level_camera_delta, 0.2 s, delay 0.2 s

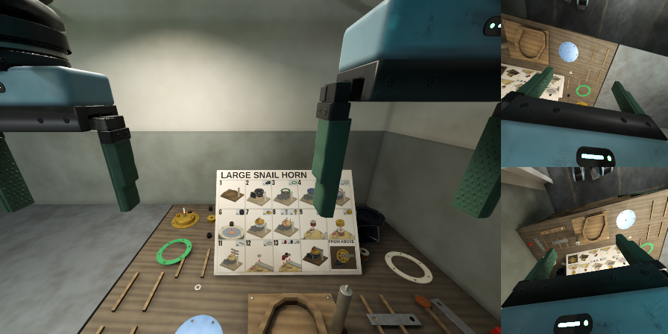R 120 73 126, 0 100 0, -100 0 0, 110. L -191 96 168, 0 100 0, -100 0 0, 110. Base. Camera 465, 0 34 94, 100 0 0

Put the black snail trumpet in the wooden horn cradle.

R500500499 L500500500 B526459561
